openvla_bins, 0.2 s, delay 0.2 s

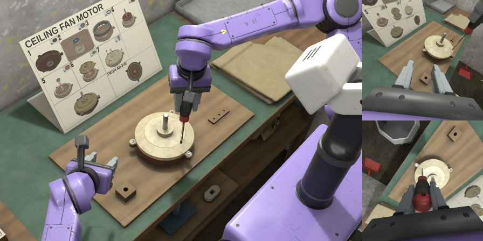R 12 -40 1160, -8 61 79, -99 4 -14, 33. L -183 97 1087, 15 -24 96, 97 21 -10, 42. Base. Camera 1924, 8 -65 -75

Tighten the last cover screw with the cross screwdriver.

132 133 132 132 93 88 0 128 128 128 128 128 128 113 128 128 128
